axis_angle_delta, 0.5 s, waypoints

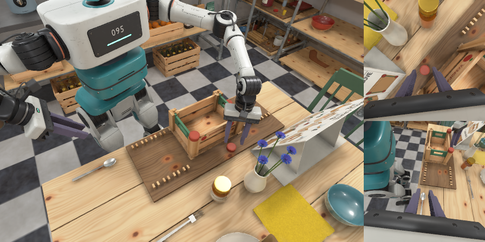R 249 -272 240, 15 55 -82, 96 -27 0, 27. L 595 161 81, 9 -14 -99, -83 -56 1, 54. Base. Camera 774 -357 801, -43 47 -77, 73 68 1

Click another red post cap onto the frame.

right position: 0.0 0.0 0.0
left position: 0.0 0.1 -5.0; rotation: 0.05 -0.93 0.37 0.4
base: 0.0 0.0 0.0
